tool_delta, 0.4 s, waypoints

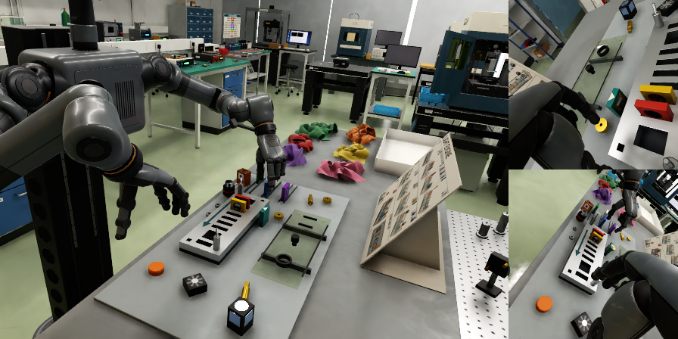R -171 360 562, -1 100 -1, 54 1 84, 96, tips 17 -13 122, 29 106 123, 6 107 125, -18 107 121. L 70 446 939, 1 100 1, -45 0 89, 35, tips 16 -11 123, 27 -81 125, 6 -44 75, -13 -41 67. Base. Camera 545, 3 40 92, 100 -7 0

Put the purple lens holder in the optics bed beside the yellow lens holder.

R500500500t500500500i500500500m500500500r500500500 L439517511500501556499t500500500i500500500m500500499r500500500 B500500500
